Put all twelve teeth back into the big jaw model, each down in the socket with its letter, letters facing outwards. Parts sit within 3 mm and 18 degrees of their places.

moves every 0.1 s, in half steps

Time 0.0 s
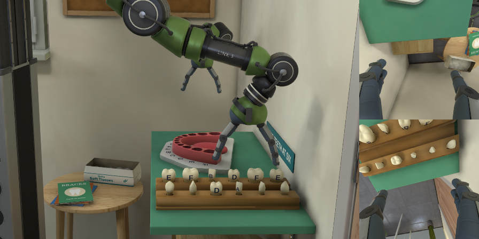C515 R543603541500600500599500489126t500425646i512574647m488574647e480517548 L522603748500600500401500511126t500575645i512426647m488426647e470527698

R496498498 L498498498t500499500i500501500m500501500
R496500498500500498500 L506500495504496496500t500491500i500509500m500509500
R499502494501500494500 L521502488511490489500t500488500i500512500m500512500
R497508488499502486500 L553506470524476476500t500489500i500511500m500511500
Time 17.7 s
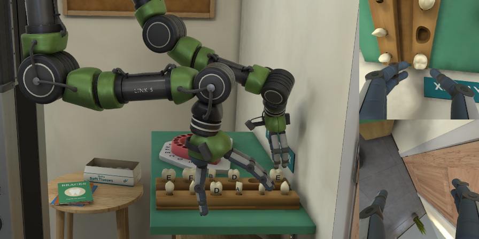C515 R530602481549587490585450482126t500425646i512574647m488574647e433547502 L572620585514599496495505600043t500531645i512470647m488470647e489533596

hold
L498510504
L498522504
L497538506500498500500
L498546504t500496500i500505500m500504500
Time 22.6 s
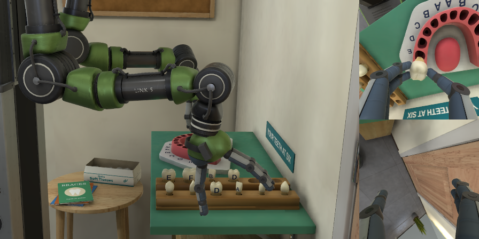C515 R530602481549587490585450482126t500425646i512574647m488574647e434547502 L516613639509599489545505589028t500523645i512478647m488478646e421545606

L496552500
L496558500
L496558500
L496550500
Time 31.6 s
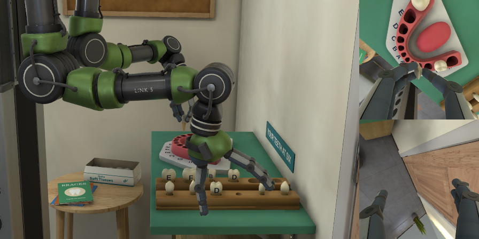C515 R530602481549587490585450482126t500425646i512574647m488574647e434547502 L504609656505600503576498435007t500513645i512489646m488489646e432546601

L472514568491406507500
L480512546496436506500
L487508529500462504500
hold
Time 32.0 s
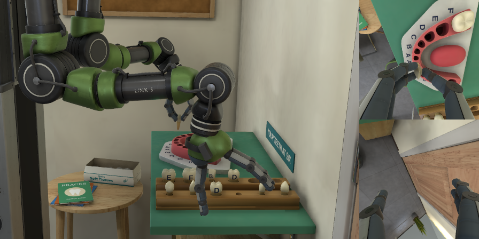C515 R530603481549587490585450482126t500425646i512574647m488574647e434547502 L501611665501600499596499473007t500513645i512489646m488489646e433546601

L496502506502492500500
hold
hold
L498498500
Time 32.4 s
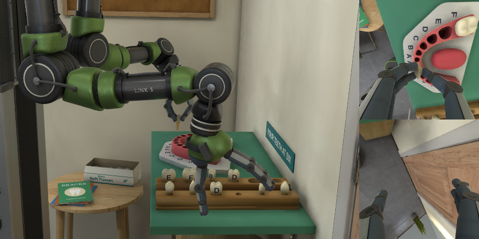C515 R530602481549587490585450482126t500425646i512574647m488574647e434547502 L500612666500600500597500477007t500513645i512489646m488489646e433546600

hold
hold
hold
L498498498
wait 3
L496498500498498498500
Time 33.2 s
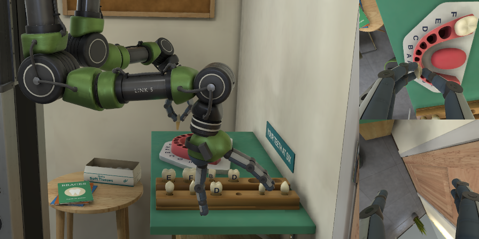C515 R530602481549587490585450482126t500425646i512574647m488574647e434547502 L500611666500600500597500477007t500513645i512489646m488489646e433546600

L494500501499496494500
L490510501497494492500
L490524499497494490500
L492540499
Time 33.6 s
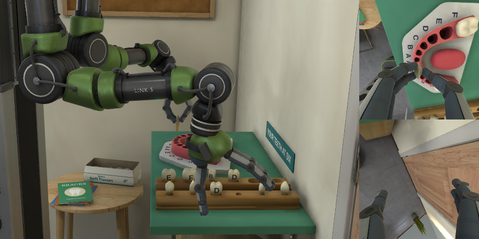C515 R530602481549587490585450482126t500425646i512574647m488574647e434547502 L499614666505600499598495480007t500513645i512489646m488489646e433546599

L492554497499496494500
L496558500
L496558500
L498550500
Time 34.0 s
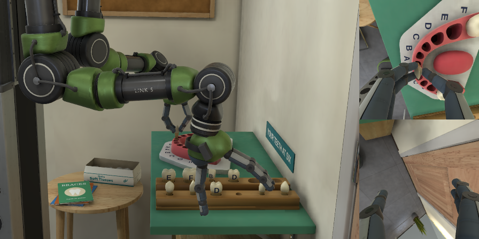C515 R530603481549587490585450482126t500425646i512574647m488574647e434547502 L499623666507600498598493481007t500513645i512489646m488489646e434546599

L498540500
L498528500
L498516500
L498508500
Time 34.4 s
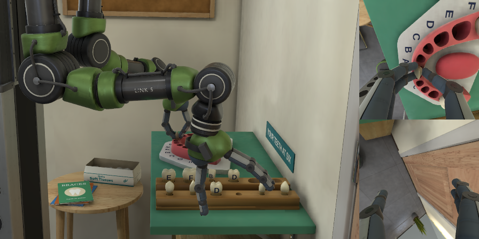C515 R530602481549587490585450482126t500425646i512574647m488574647e434547502 L499627666507600498598493481007t500513645i512489646m488489646e434546601

hold
L498500500
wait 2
Lt500497499i500502499m500502499
L498496500t500501500i500501500m500501500
Lt500502500i500498500m500499500
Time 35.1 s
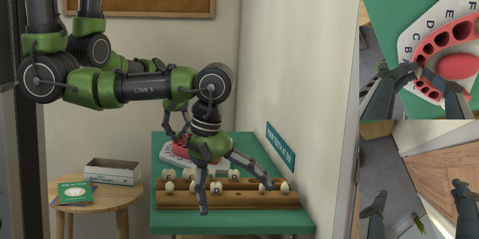C515 R530602481549587490585450482126t500425646i512574647m488574647e434547502 L499628666507600498598493481008t500514645i512489647m488488647e435546601

L498494500t500503500i500497500m500497500
L498486500t500503500i500496500m500496500
L498476498t500503500i500496500m500496500
L498458496500502500500i500496500m500496500
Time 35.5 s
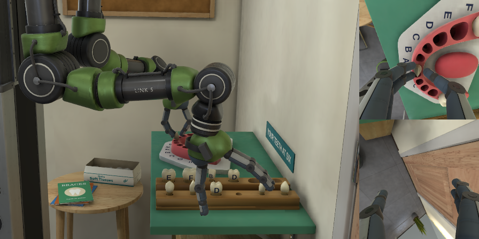C515 R530603481549587490585450482126t500425646i512574647m488574647e434547502 L499625666507600498598493481015t500517645i512485647m488485647e434546600

L503444488500508500500t500502500i500497500m500497500
L519444464502524500500
L538454431502544498500m500498500
L557472394504566498500t500501500i500499500m500499500
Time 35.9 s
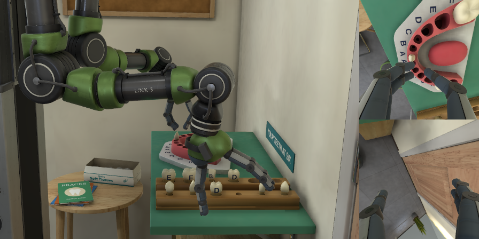C515 R530603481549587490585450482126t500425646i512574647m488574647e434547502 L503617659507600498594493467019t500519645i512482647m488482647e432546598

L570486367504580496500
L579494354504590496500
L581498346504594496500
L584498345504596496500
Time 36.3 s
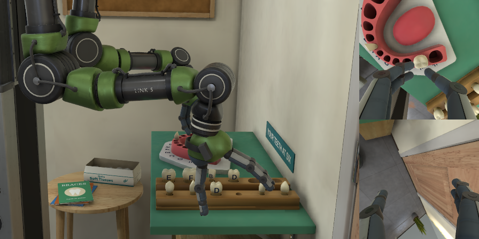C515 R530603481549587490585450482126t500425646i512574647m488574647e434547502 L515616636507600499568495426020t500519645i512482647m488482647e429546603

L584500343504596496500
L586498345504596496500
L584500343504598496500
L584498343504598496500
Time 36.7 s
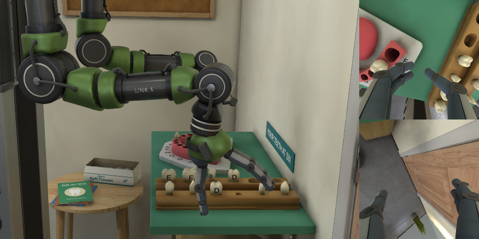C515 R530602481549587490585450482126t500425646i512574647m488574647e434547502 L529616612507600499521497402020t500519645i512482647m488482647e436547611

L584498343504598496500
L586498343506596499500
L586498343506596499500
L586500345506596499500
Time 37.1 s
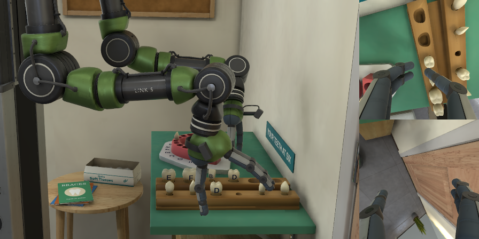C515 R530602481549587490585450482126t500425646i512574647m488574647e434547502 L543616587508600499468502405020t500519645i512482647m488482647e456546612

L581504348504594496500
L574512362504584496500
L560516381504572498500
L544516413502552498500
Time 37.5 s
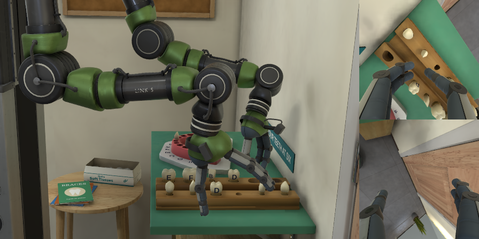C515 R531603481549587490585450482126t500425646i512574647m488574647e433547502 L555619565508600499429505429020t500519645i512482647m488482647e480538602

L527512444502534500500
L512506473500518500500
hold
hold
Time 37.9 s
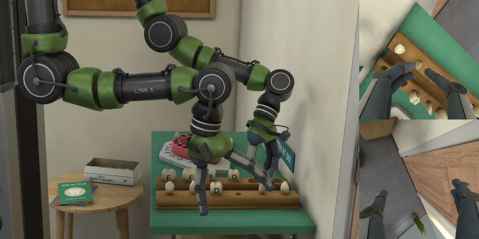C515 R530603481549587490585450482126t500425646i512574647m488574647e433547502 L558620560508600498422505438020t500519645i512482647m488482647e490532597

hold
hold
hold
L498512502498492502500
L498524502494486503500
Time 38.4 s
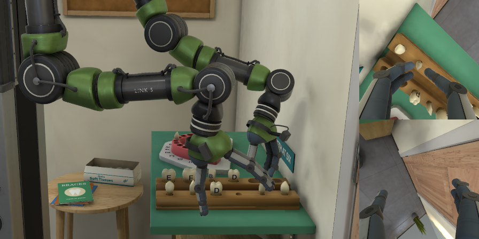C515 R530603481549587490585450482126t500425646i512574647m488574647e433547502 L558620560508600498422505437020t500519645i512482647m488482647e490532597

L498542502494484505500
L498548502494486505500t500496500i500504500m500504500
L498544502i500505500m500505500
L498530502t500495500i500505500m500505500
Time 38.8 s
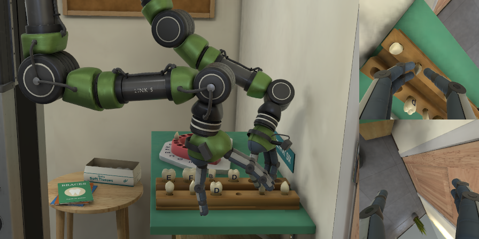C515 R530603481549587490585450482126t500425646i512574647m488574647e433547502 L558628560505600495427500431016t500517645i512484647m488484647e496528596

L498516502500498500500t500495500i500505500m500505500
L498508500t500495500i500505500m500505500
Lt500495500i500505500m500505500
Lt500501500i500503500m500501500
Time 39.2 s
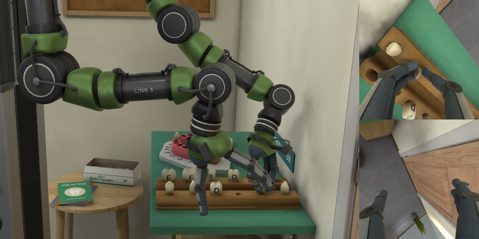C515 R530603481549587490585450482126t500425646i512574647m488574647e433547502 L558630560505600495428500430007t500513646i512489647m488489647e499526595

Lt500497499i500503499m500503499
Lt500494497i500504498m500505498
Lm500504498
Lt500493497i500504498m500505498
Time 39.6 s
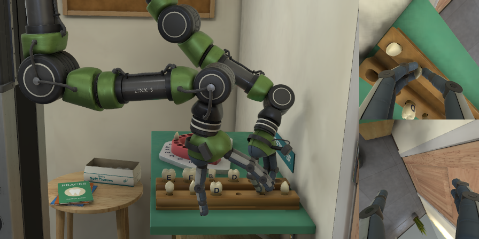C515 R530603481549587490585450482126t500425646i512574647m488574647e433547502 L558630560505600495428500430006t500512645i512489647m488490647e499526595

L496492502t500494498i500505498
L496478502
L496452504500498500500
L493418509500494500500
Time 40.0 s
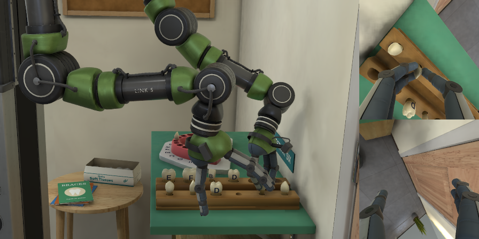C515 R531603481549587490585450482126t500425646i512574647m488574647e433547502 L558628560505600495428500430006t500512645i512489647m488490647e496529596

L482400529500480500500
L463398559500456502500
L442416591500430504500
L427446620499408506500
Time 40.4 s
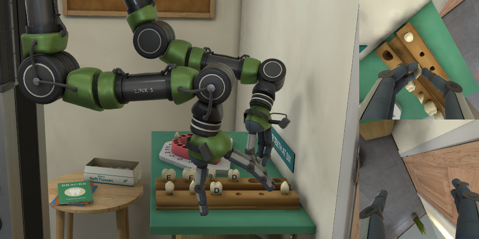C515 R530603481549587490585450482126t500425646i512574647m488574647e433547502 L554613567505600496443500418005t500512645i512489647m488490647e478539604

L416470635499394508500
L413488643499388508500
L411494645499384506500
L411498645502384504500
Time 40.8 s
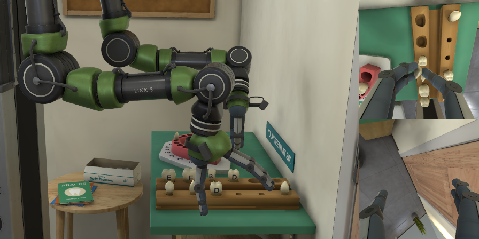C515 R530602481549587490585450482126t500425646i512574647m488574647e433547502 L541609589503600498498498400005t500512645i512489647m488490647e454546612

L411498643502384504500
L413500643504384502500
L413500643504384502500
L413500645506384503500
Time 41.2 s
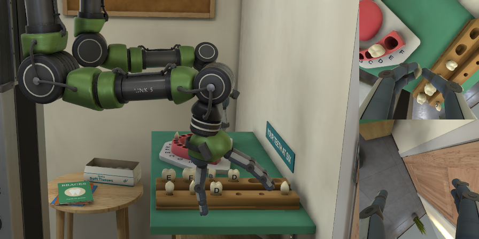C515 R530602481549587490585450482126t500425646i512574647m488574647e434547502 L527609612501600500559499419005t500512645i512489647m488490647e432547610

L413500645506384501500
L413500645506384501500
L413502645508386501500
L413502643508386501500
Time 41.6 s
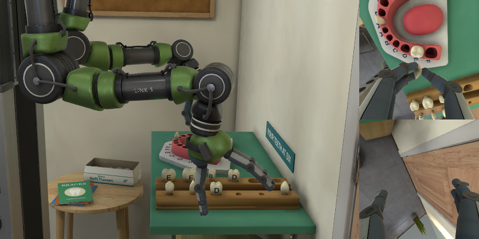C515 R530602481549587490585450482126t500425646i512574647m488574647e434547502 L514609635499600502595501470005t500512645i512489647m488490647e420544602

L418506636508392499500
L427512622508404499500
L441514599508422499500
L458512571506446501500
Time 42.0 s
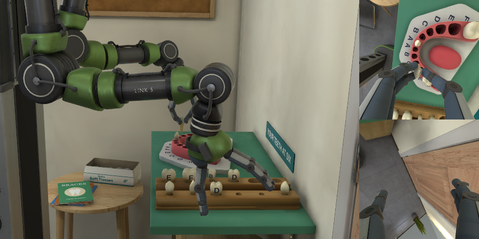C515 R530603481549587490585450482126t500425646i512574647m488574647e434547502 L502610655498600504597501524005t500512645i512489647m488490647e420543594

L472510544506466501500
hold
hold
L496500504
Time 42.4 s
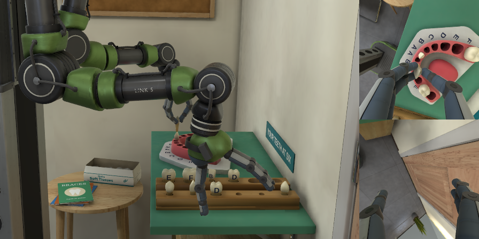C515 R530603481549587490585450482126t500425646i512574647m488574647e434547502 L499612661498600506592500538005t500512645i512489647m488490647e421543593

hold
hold
L496510502500496498500
L496524502500492498500
